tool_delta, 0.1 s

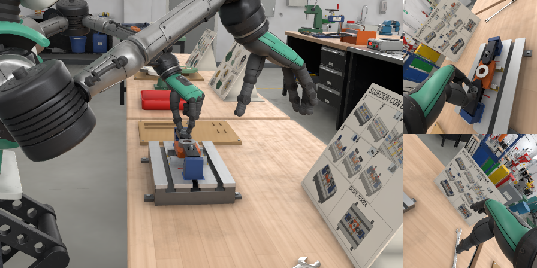R 125 180 814, -1 100 1, 92 0 40, 96, tips 15 -12 123, 21 106 124, 4 106 125, -13 107 122, -28 104 102. L -31 332 1228, 1 100 0, -83 1 56, 4, tips 16 -33 124, 15 -61 126, 7 -44 63, -10 -41 57, -22 -41 51. Base. Camera 437, 1 27 96, 100 -4 0

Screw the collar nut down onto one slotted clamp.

R500499500 L500501500500500545496t500489496i503516494m500500500r500499499l500499500 B500500500
